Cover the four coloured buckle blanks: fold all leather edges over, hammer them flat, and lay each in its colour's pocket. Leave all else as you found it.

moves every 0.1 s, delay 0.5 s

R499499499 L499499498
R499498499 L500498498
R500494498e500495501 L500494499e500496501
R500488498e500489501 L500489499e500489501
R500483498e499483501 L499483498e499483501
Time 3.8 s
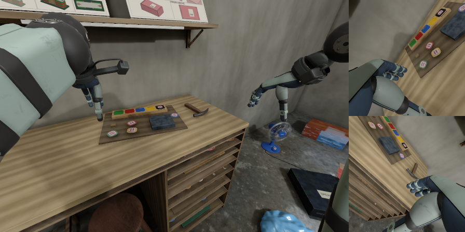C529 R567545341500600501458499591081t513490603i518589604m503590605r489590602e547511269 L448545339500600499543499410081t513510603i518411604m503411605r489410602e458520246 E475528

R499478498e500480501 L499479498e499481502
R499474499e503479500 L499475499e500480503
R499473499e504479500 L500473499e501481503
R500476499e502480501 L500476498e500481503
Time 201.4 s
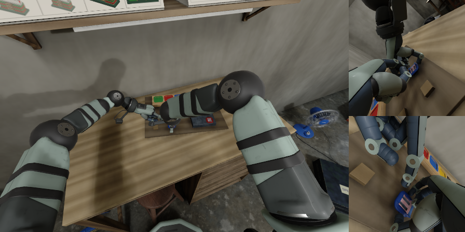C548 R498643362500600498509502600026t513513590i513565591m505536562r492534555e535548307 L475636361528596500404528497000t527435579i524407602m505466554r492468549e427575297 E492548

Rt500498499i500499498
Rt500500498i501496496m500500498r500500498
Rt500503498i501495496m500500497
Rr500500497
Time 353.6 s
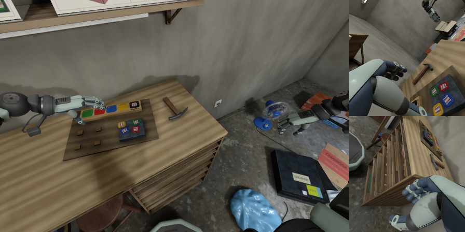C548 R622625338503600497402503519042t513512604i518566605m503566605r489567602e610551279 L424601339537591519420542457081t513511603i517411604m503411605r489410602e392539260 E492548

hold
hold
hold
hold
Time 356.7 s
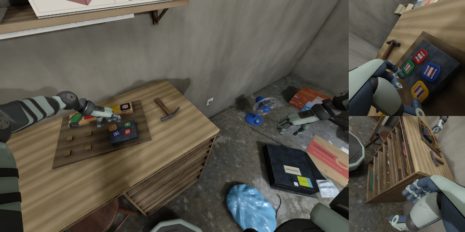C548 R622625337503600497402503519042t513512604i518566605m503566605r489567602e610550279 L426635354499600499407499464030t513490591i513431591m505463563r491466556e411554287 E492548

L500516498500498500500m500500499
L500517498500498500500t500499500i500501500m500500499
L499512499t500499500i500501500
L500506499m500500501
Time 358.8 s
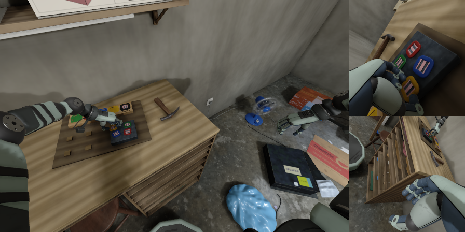C548 R622625338503600497402503519042t513512604i518566605m503566605r489567602e610550279 L426642355499600499408498462018t514483590i514440590m505463559r492466553e411558289 E492548

L499494498
L499490498t500494498i501508498m500500498r500499498
L499487499
L498486505501496500500m500499498r499499498
L496487511500490500500
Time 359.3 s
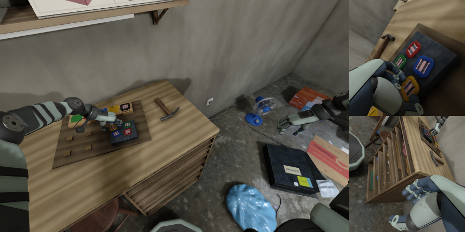C548 R622625338503600497402503519042t513512604i518566605m503566605r489567602e610551279 L426642355499600499408498462018t514482591i514440591m505463556r492466550e411558289 E492548

L495491514500482500500
L496496513500476500500
L496498514501473500500
L494498517501473500500
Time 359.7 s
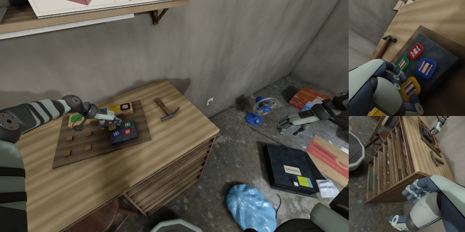C548 R622625337503600497402503519042t513512604i518566605m503566605r489567602e610550279 L426638355498600499408498462018t514482591i514441592m505463554r492465549e411555288 E492548

L493499519500472500500
L494500520500472500500
L495499519501472500500
L494500518501473500500
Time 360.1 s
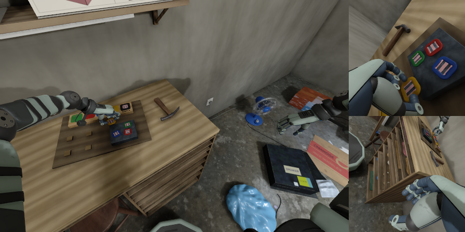C548 R622625337503600497402503519042t513512604i518566605m503566605r489567602e610550279 L424635361499600498422498437018t514482591i514440592m505462553r491464547e412551287 E492548

L495500516500473500500
L495501515500473499500
L494503519501472500500
L493507523501472500500
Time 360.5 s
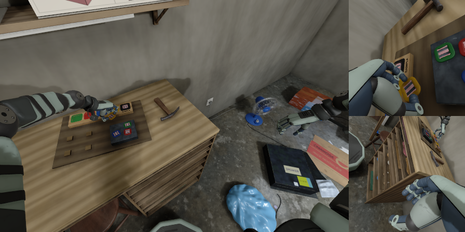C548 R622625337503600497402503519042t513512604i518566605m503566605r489567602e610550279 L422635370499600498459498409018t514482591i514440592m505462553r491464547e416550288 E492548

L493509523500473500500
L493510519500475500500
L496506510500484500500
hold
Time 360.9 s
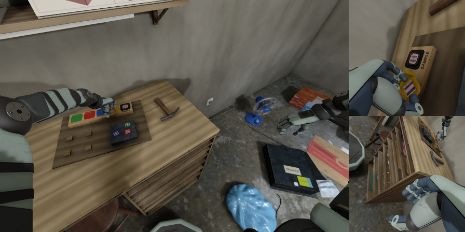C548 R622625337503600497402503519042t513512604i518566605m503566605r489567602e610550279 L419636379500600498498498400018t514482591i514440592m505462553r491464547e422552292 E492548

hold
hold
L499504499
L499509500501501500500
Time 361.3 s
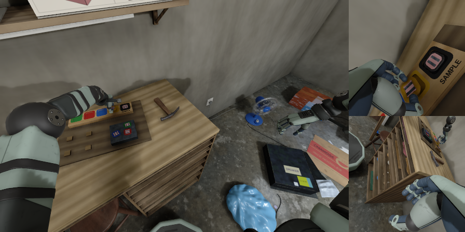C548 R622625337503600497402503519042t513512604i518566605m503566605r489567602e610550278 L417640386501600498530498405018t514482591i514440592m505462553r491464547e430563297 E492548

L499510500
L498506499
hold
Lt501495499i501506498
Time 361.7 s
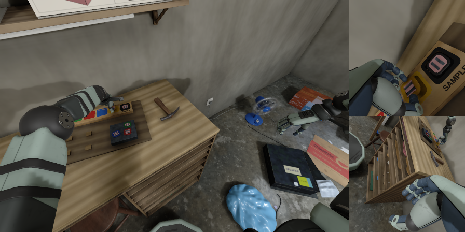C548 R622625337503600497402503519042t513512604i518566605m503566605r489567602e610550279 L417639387501600498532498405018t514482591i514440592m505462553r491464547e431564297 E492548

L500502498499500500500t500498500i500502500
Lt500501500i500499500
L500501498
Lt500501499i500498500
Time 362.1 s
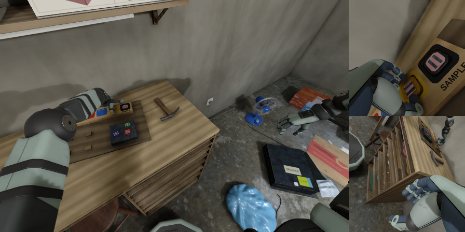C548 R622625337503600497402503519042t513512604i518566605m503566605r489567602e610550279 L417643387501600499531499405018t514482591i514441592m505462553r491464547e430566298 E492548

Lt500502500
Lt499504500i499495501
Lt499504500i499494501
Lt499504500i499493501
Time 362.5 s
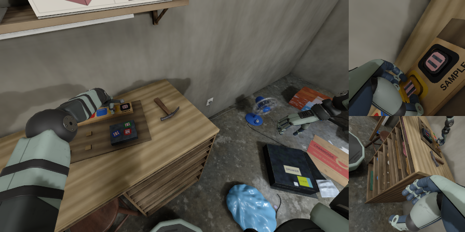C548 R622625338503600497402503519042t513512604i518566605m503566605r489567602e610550279 L417643388500600498531498405019t514483591i514441591m505462553r491464547e431567298 E492548

Li499494501
Li500495501
Lt501501500
Lt500499500i499499501m500501509r501502508
